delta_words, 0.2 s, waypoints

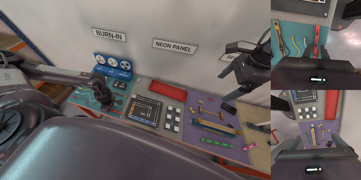R 359 300 211, 0 100 0, 35 0 94, 110. L -169 612 236, 0 100 0, -29 0 -96, 32. Base. Camera 1471, 0 84 54, 100 0 0

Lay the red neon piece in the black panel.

R right 0 L down 15 tipaway 0 B500500500
